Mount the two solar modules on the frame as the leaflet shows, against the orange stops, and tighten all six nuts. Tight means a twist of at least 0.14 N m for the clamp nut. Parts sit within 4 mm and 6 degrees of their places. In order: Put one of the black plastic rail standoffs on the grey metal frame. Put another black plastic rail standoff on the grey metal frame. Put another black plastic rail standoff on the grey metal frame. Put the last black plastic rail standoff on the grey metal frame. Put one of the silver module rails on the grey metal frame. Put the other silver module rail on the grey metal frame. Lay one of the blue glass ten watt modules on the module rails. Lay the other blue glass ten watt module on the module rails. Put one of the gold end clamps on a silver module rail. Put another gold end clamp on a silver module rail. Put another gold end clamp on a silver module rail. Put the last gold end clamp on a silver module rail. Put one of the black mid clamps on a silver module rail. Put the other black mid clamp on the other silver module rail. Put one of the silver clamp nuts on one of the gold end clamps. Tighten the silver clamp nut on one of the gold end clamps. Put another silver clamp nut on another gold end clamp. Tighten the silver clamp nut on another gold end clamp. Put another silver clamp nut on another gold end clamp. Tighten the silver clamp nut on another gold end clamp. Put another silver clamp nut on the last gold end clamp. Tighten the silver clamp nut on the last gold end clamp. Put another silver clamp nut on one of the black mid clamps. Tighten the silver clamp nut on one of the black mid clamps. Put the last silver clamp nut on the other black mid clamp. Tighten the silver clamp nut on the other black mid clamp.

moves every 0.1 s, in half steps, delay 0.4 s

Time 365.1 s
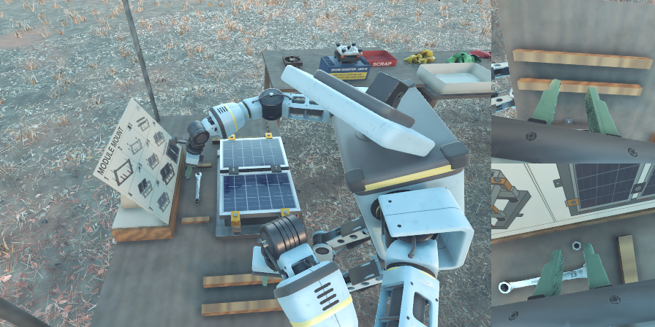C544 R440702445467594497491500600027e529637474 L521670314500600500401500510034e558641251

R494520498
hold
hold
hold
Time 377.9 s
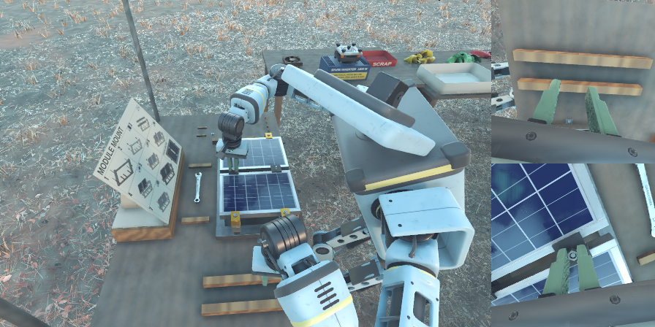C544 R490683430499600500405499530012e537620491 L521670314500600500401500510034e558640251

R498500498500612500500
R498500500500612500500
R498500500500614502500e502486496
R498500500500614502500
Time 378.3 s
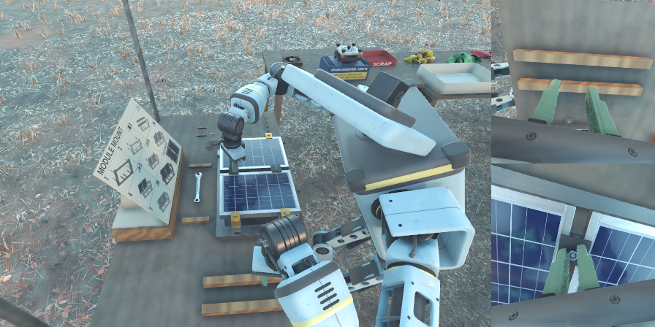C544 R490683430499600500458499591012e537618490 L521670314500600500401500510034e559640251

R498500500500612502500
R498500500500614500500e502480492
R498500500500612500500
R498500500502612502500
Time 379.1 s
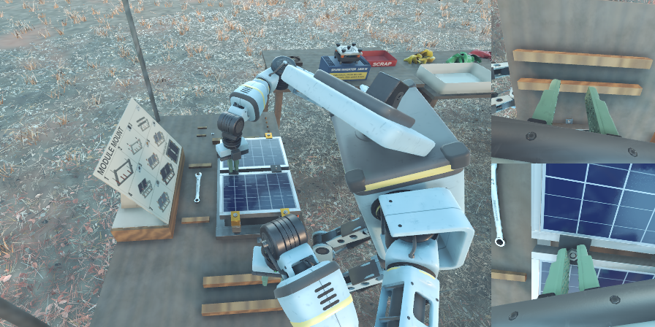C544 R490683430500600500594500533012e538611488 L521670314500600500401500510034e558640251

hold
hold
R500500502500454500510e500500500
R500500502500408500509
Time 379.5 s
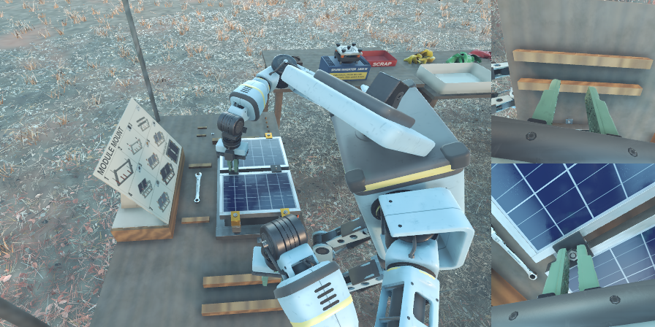C544 R490683430500600500596500473012e538609487 L521670314500600500401500510034e558640251

R500500500500386500500
R500502500500386500500e498514506
R500502500500388500500
R500500498500388500500
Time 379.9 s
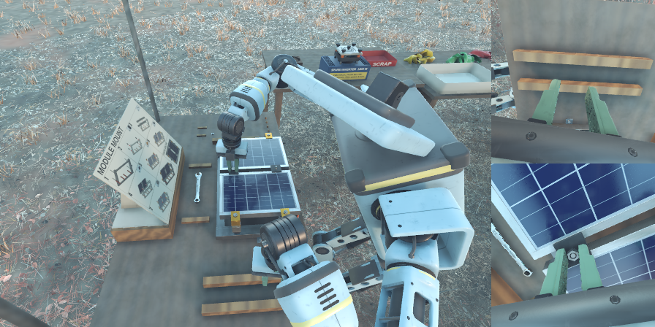C544 R490683430500600500600500494022e538609487 L521670314500600500401500510034e558640251

R500502500500388500500e498514504
R500500500500386500500
R502500500500388500500
R500500500500388500500e498510502
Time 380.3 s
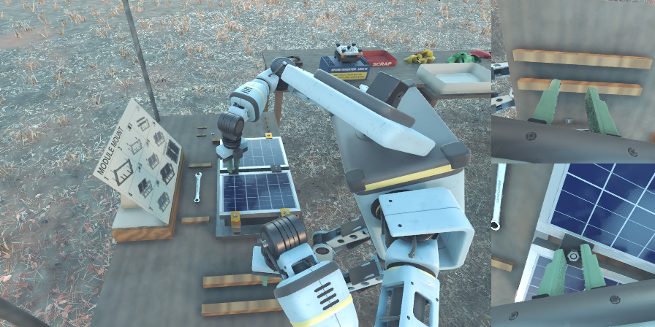C544 R490683430499600500571501570021e538613489 L521670314500600500401500510034e558640251

R500500500500386500500
R500500498500386500500
R500502500502388500500e498514502
R500498500502388500500
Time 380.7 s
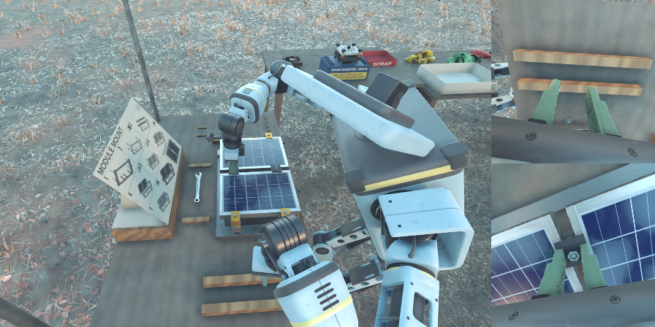C544 R490683430499600500496500600021e537616490 L521670314500600500401500510034e558641251

R500500500500388498500e500504500
R500500500500386498500
R500500500500388500500
R500500500500388500500e500510504
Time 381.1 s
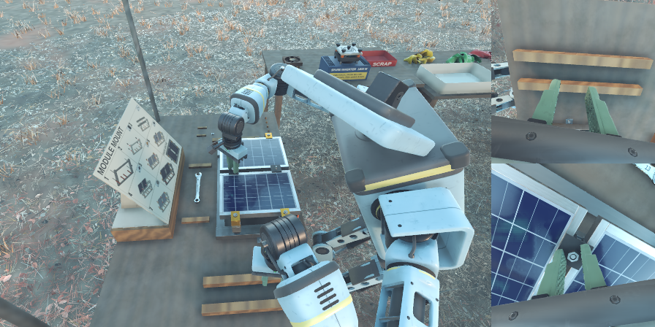C544 R490683430499600500423499564021e537619490 L521670314500600500401500510034e558640251

R500500500500388500500
R500500500500388500500e500506502
R500500500500386500500
R500500500500386500500e500506502
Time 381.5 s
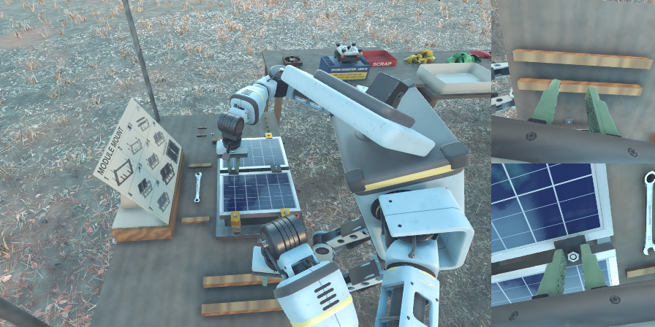C544 R490683430499600500401499486021e537621491 L521670314500600500401500510034e558640251

R500500500500388500500
R500500500500388500500e500508502
R500500500500386500500
R500500500500402500486e500500500
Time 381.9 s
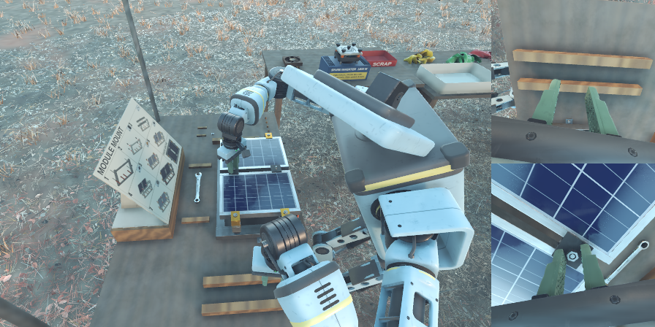C544 R490683430499600500444500417021e537623491 L521670314500600500401500510034e558640251

R500502500500480500500
R500500500500564500500
R500500498500604500500e500494498
R500500498500612500500
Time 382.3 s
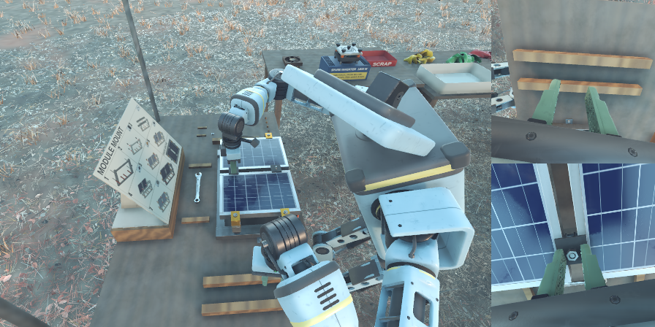C544 R490683430499600500523500403021e537625491 L521670314500600500401500510034e558640251

R500500498500612500500e500494498
R500500500500614500500
R500500498500614500500e502488500
R500500498500614500500
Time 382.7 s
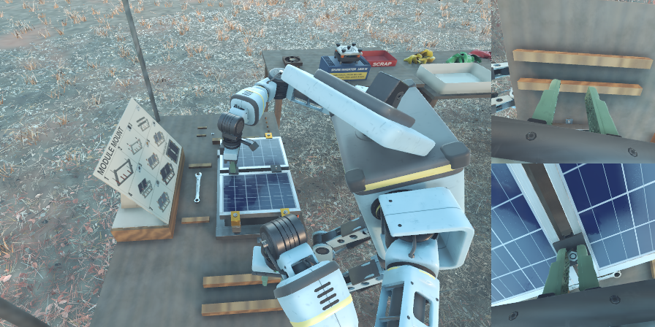C544 R490683430499600500479500402012e537624491 L521670314500600500401500510034e558640251

R500500498500614500500e502488500
R500500498500612500500
R500500498500614500500
R500500498500614502500e500490498
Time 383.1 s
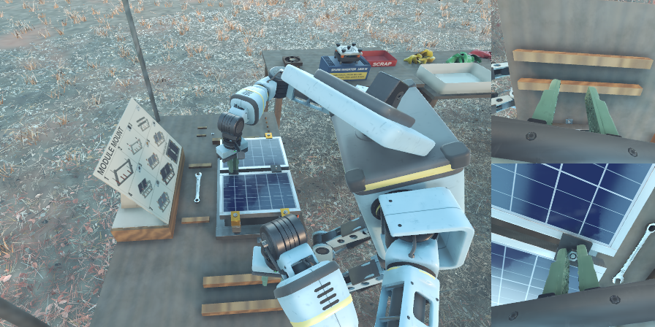C544 R490683430499600500414500450012e537622491 L521670314500600500401500510034e558640251

R500500498500614502500
R500500500500612500500e502486496
R500500500500612500500
R500500500500612500500e502484496
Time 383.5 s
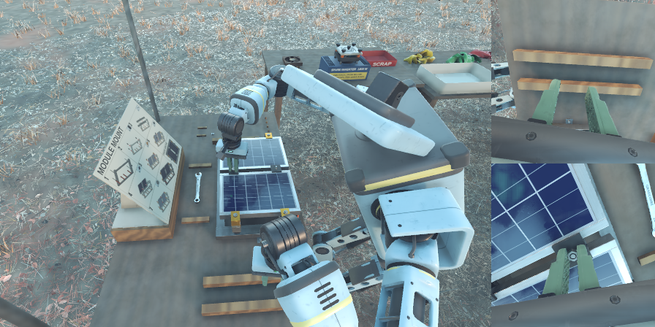C544 R490683430499600500405499531012e537621491 L521670314500600500401500510034e558640251

R498500500500614500500
R498500500500612500500
R498500500500614502500e502488498
R498500500500612502500
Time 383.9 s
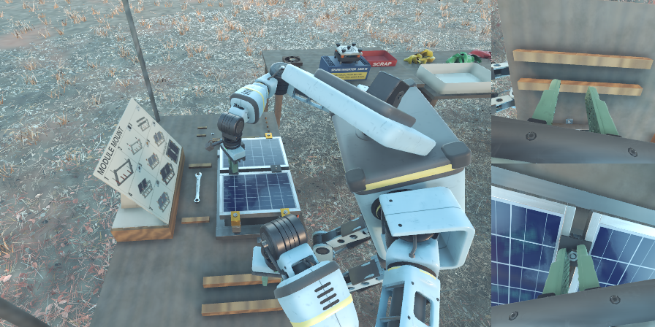C544 R490684430499600500459500591012e537618490 L521670314500600500401500510034e559640251

R498500500500614500500e499482490
R498500500500614500500
R498500500502612500500
R498500500500612500500e502482492
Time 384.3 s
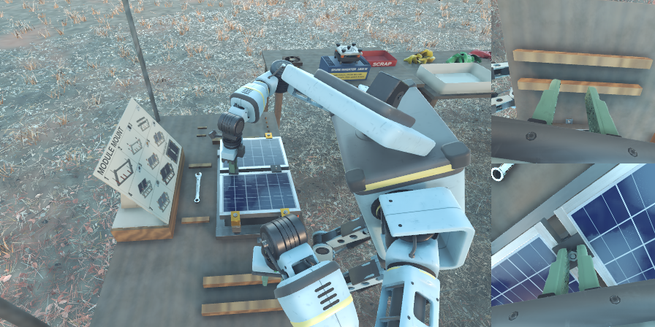C544 R490684430499600500540501592012e538616490 L521670314500600500401500510034e558640251

R498500500500614502500
R498500500502606502500
R500500500500566500500
R500500500500526500500
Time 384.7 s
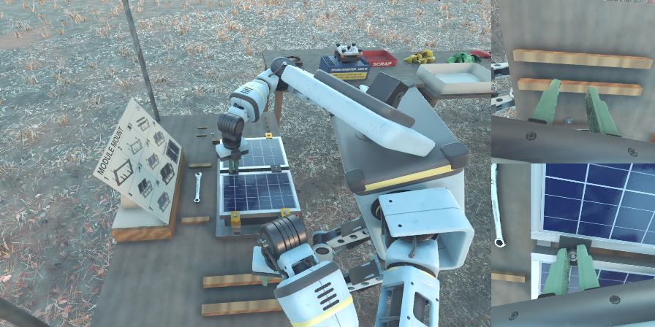C544 R490684430500600500595500532012e538613488 L521670314500600500401500510034e558640251

hold
hold
R500500500500452500510e500502502
R500500500500406500509
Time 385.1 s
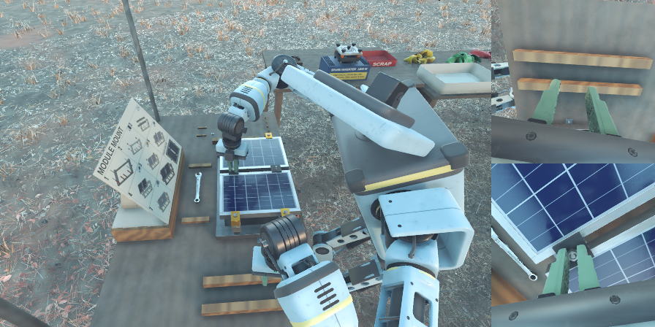C544 R490684430499600500596501472012e538610487 L521670314500600500401500510034e558640251

R500500500500388500500
R500502500500388500500e498516506
R500500500500388500500
R500500500500386498500e498510502
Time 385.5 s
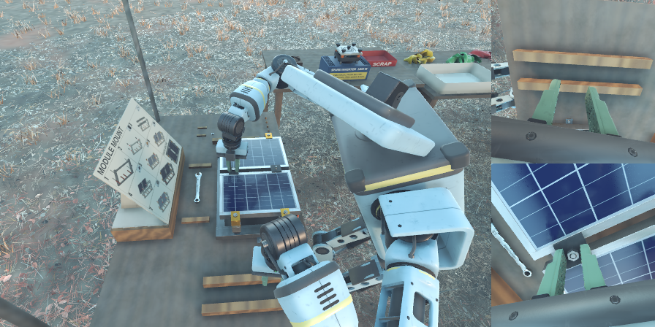C544 R490683430499600500600501494022e538610487 L521670314500600500401500510034e558640251

R500500500500386498500
R500500500500386500500
R500500500500388500500e498514504
R500498500500388500500
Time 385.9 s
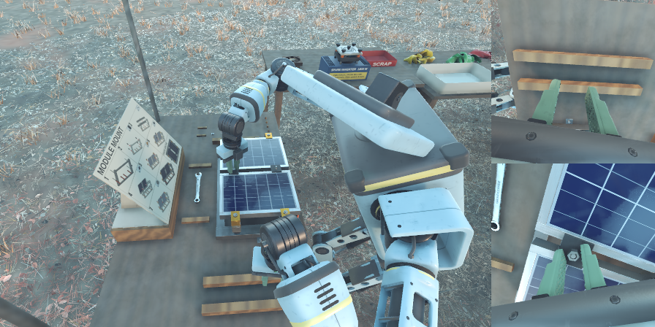C544 R490684430499600500572501570021e538613489 L521670314500600500401500510034e558641251

R500500500500388500500e498512502
R500502500500386500500
R500500500500386500500e498508500
R500500500500388500500
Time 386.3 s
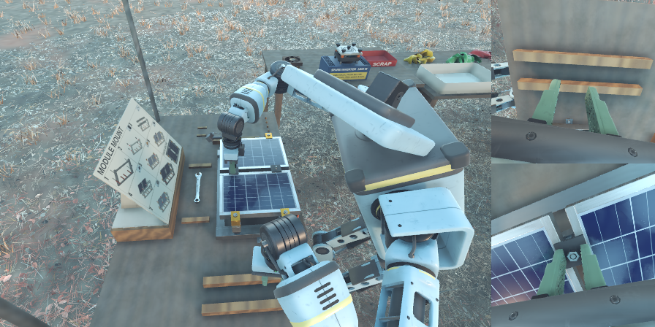C544 R490683430499600500497500600021e537616490 L521670314500600500401500510034e558640251

R500500500500388500500
R500500500500388500500e498508502
R500500500500386500500
R500500500500386500500e500506502
